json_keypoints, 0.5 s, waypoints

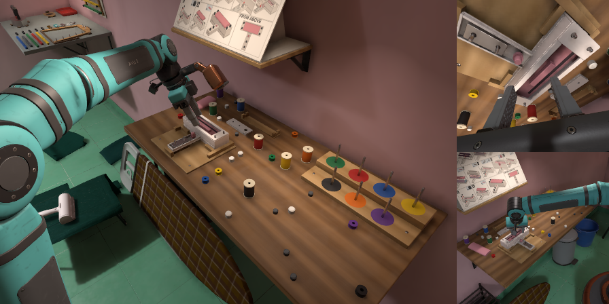R 657 329 93, 27 -27 -92, 70 72 0, 50. Camera 214 -334 588, 51 59 -63, 74 -67 -3
{"arm": {"points": [624.6, 360.9, 204.0, 632.9, 303.8, 93.2, 681.3, 353.7, 92.9]}}

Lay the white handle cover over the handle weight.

{"arm": {"points": [729.3, 417.3, 154.1, 722.1, 322.3, 73.3, 788.5, 343.0, 72.9]}}
